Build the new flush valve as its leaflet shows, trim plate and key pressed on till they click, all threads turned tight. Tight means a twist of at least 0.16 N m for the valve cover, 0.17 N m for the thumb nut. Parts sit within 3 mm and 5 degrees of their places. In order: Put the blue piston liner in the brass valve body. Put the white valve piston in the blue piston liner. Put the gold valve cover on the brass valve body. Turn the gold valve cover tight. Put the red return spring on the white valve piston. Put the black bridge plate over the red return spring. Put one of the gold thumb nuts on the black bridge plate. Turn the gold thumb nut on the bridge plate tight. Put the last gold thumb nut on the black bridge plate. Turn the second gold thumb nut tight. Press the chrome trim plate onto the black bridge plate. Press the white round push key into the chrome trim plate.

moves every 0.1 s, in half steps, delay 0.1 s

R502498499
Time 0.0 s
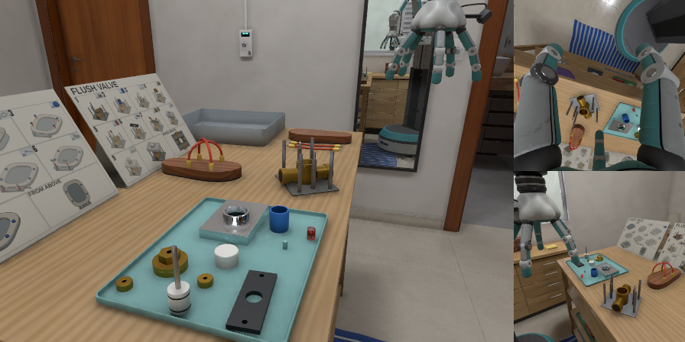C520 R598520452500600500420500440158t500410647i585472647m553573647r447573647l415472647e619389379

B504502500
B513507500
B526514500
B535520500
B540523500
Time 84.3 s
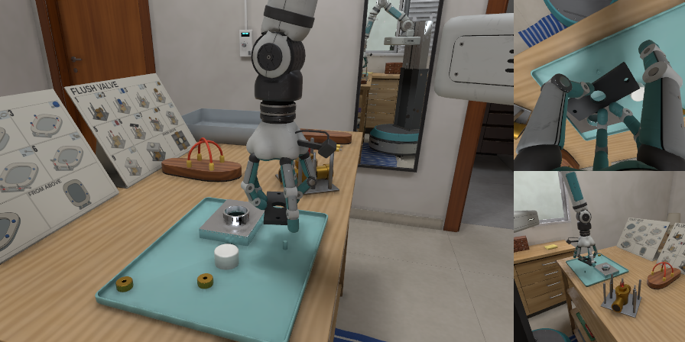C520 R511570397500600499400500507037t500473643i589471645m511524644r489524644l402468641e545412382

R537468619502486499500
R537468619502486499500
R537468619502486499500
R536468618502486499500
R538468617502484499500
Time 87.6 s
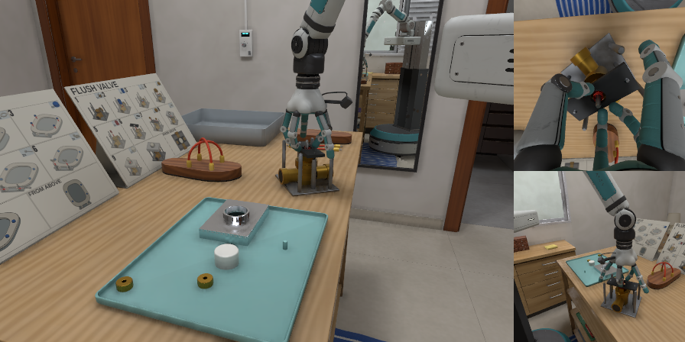C520 R533567472500600500403500475037t500473643i589471645m511524644r489524644l402468641e566424419

R502508499
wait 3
R502498499m486475483r513475483
Rt500524486i506498497m491482489r509482489l496499497
Rt500505498i515495491m501496499r499496499l493498494
Rt500491503i517494489m508506503r491507503l487496489
Rt500488503m510508503r490509503l487496489
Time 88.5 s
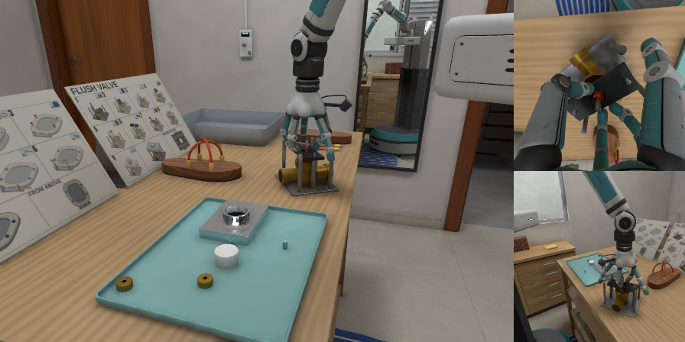C520 R533569472500600500403500475038t500473643i598468640m511524644r489524644l401468640e566425420

Rt500486504i511497492m512509503r488510503
Rt500493502i508498494m507504501r493503501l493498494
Rt500499500m503501500r497500500l494498495
R504496498i502499498m500499500l494498495
R504486498l496499496
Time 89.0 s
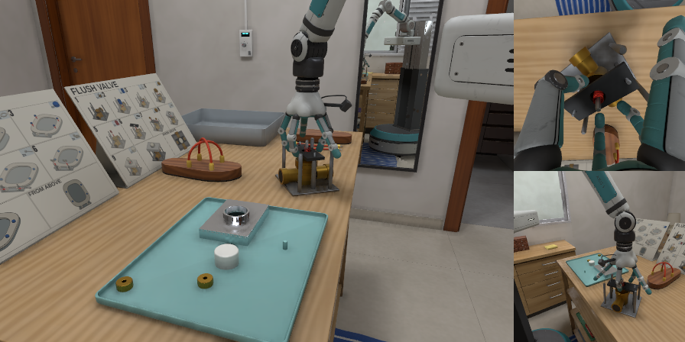C520 R533569472500600500403500475063t500460647i612464630m523532647r477532647l392465634e566425420

R502474499r500499500l497499497
R502456499
R502442499
R502448499l497499497
R502464499
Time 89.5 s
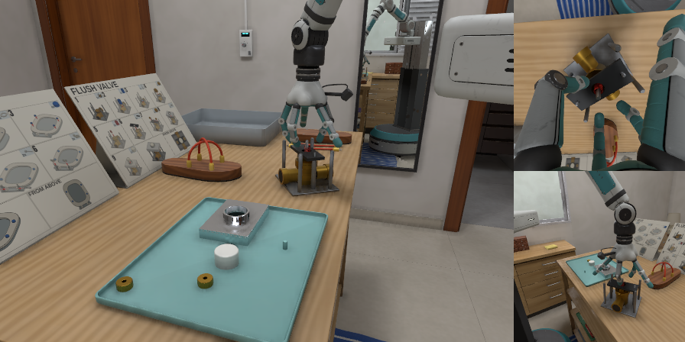C520 R533560472500600500403500475061t500462646i612463630m522531647r477531646l389464631e568419417

R502484499
hold
hold
Rt500498501i499500501m501502501r499502501l499499499
Rt500485504i493502506m509512504r492512504l505501504
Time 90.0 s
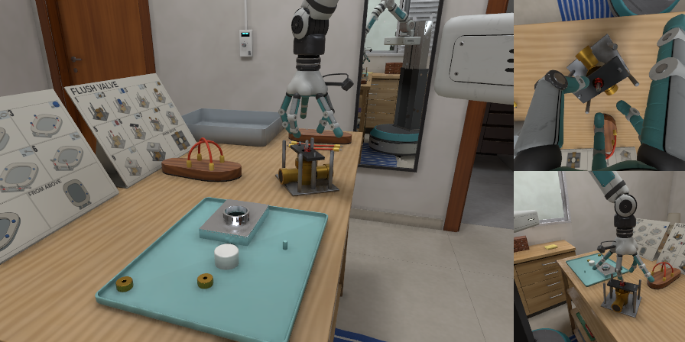C520 R533556472500600500403500475061t500462646i612463630m522531647r477531646l389464631e569417415

Rt500471505i483505512m520527504r481527504l515505511
Rt500458501i477508515m526536500r474536500l522507514
Rt500462496i480507511m523531496r477531496l521507511
hold
Rl506502503
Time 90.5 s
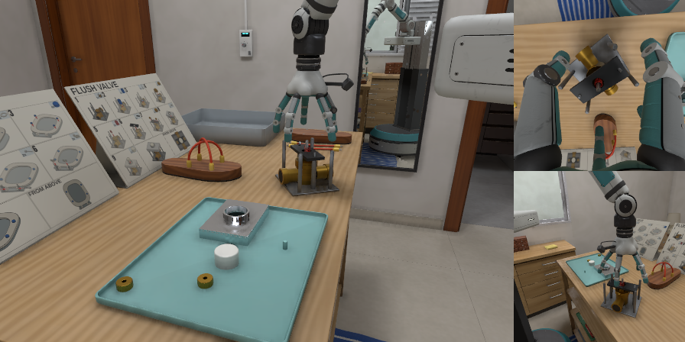C520 R533556472500600500403500475152t500416649i589471645m549568649r451568649l411471645e569417415

Rt500496499
Rt500499500
Rt500503500i498501501m499500500r501499500l502501500
R497498493t500511500i494502501m497497500r503496500l505502500
R489500481500496500500t500512500i491503501m495494500r505494500l508503500
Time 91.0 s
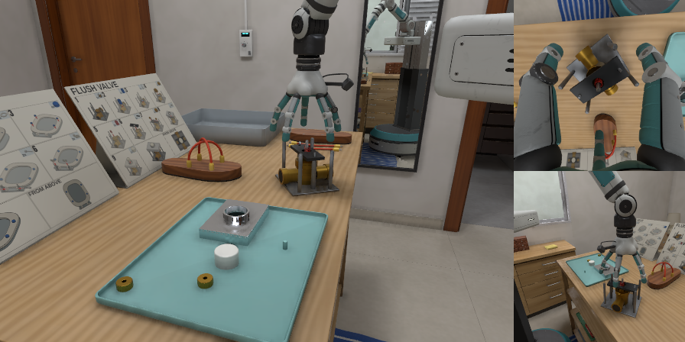C520 R533556472500600500403500475158t500412647i586472646m552572647r448572647l415472647e569417415

R473504460500492500500t500510500i490503500m494492500r506492500l509503500
R457508438500488500500t500507500i490503500m494492500r506492500l510503500
R441512419501486502500t500506500i490503500m494491500r506491500l510503500
R432514408500484500500i490503500m494492500r506491500l510503500
R429514403500482500500t500504500i490503500m494492500r507491500l511503500
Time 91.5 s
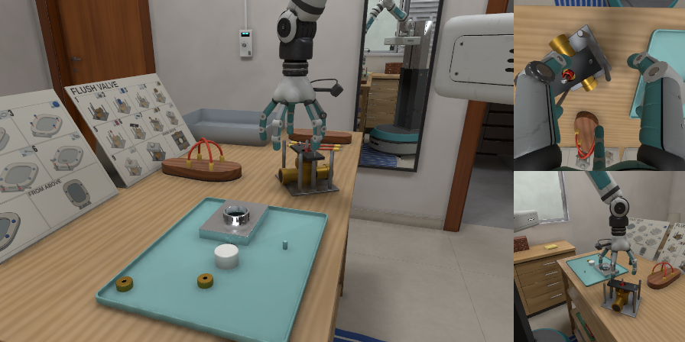C520 R522558457500600500406500466131t500427647i570477647m543560647r457559647l430477647e563415410

R429516403498482501500t500505500i490503500m494492500r507491500l511503500
R429516403498482501500t500507500i490503500m494491500r507491500l511504500
R429514403498482501500t500508500i490503500m494491500r507491500l510504500
R429514403499482503500t500508500i490503500m494491500r507490500l511504500
R429514403501482502500t500508500i489504500m493491500r507490500l511504500
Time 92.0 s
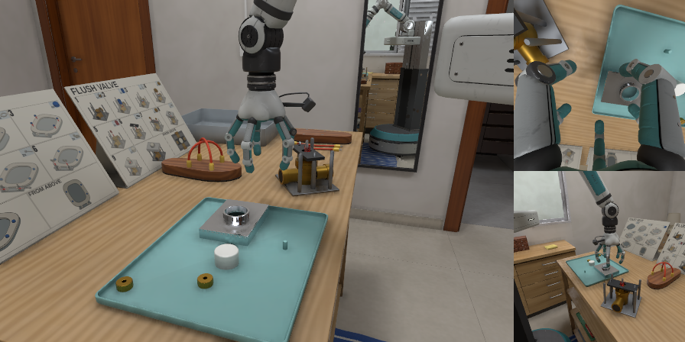C520 R502563431501600500413500451104t500436647i556482647m535548647r467546647l445482647e550416398

R429514403501482502500t500508500i489504500m493491500r507490500l511504500
R429514403498482501500t500508500i489504500m493490500r507490500l511504500
R430516404498482501500t500509500i489504500m493490500r507490500l512503500
R428514405498482501500t500510500i488504500m493490500r507490500l512503500
R429514403498482501500t500511500i488504500m493490500r504494500l511503500
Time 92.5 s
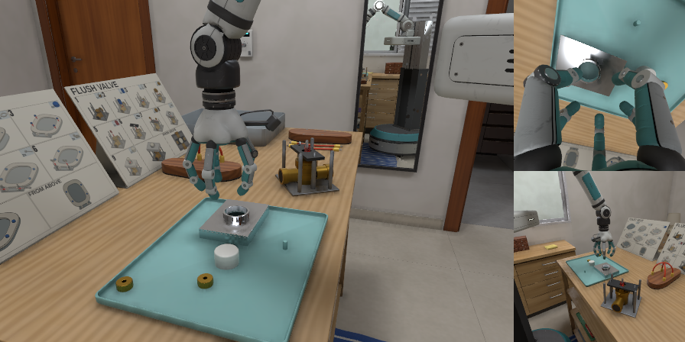C520 R482568406500600500422501437073t500448647i540487647m525534647r477532647l461488647e539421384

R429514403499482503500t500512500i494502500m496495500r503495500l506502500
R429514403501482502500t500512499i494502499m496495499r503497499l505502499
R429514403500482500500t500511499
R430516404498484501500t500502499i494502498m496495498r503496498l505502498
R434520409499484503500t500500501i499500500m500499500r500499500l501500500
